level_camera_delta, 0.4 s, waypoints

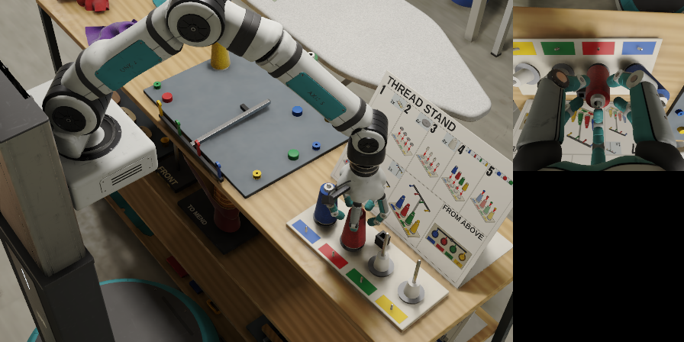R 214 1302 1061, 0 100 0, 25 0 97, 53, tips 0 -35 147, 32 -11 146, 20 28 146, -21 28 147, -33 -11 146. Base. Camera 2259, 0 74 67, 100 0 0

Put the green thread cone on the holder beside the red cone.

R492443559500500500501t500500500i500500500m500501500r500500500l500500500 B500500500
